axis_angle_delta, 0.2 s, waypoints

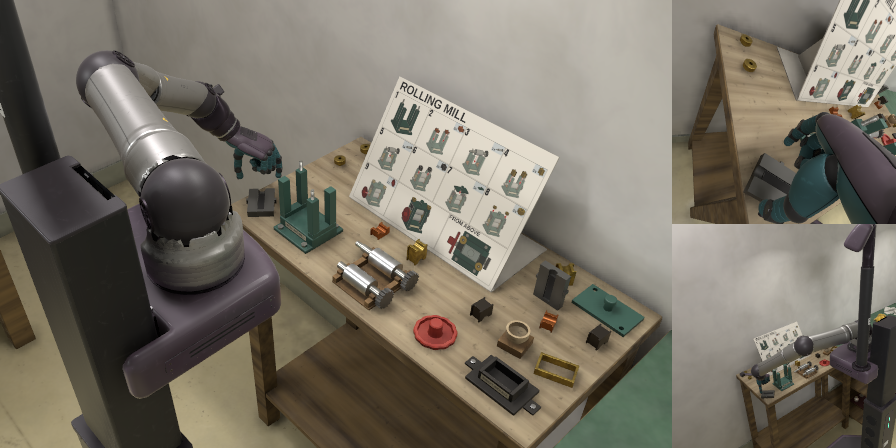R 485 428 68, 0 0 -100, 76 -65 0, 49, tips 15 3 125, 15 91 125, 6 43 75, -10 40 66, -21 39 60. Base. Camera -314 -701 1085, 52 56 -65, 73 -68 0

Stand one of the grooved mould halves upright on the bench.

position: 0.0 -0.1 -1.8; rotation: -0.11 0.10 -0.99 0.5; gripper: 4.9; thumb: 0.0 0.0 0.0; index: 0.0 0.0 0.0; middle: 0.0 0.0 0.0; ring: 0.0 0.0 0.0; little: 0.0 0.0 0.0
base: 0.0 0.0 0.0
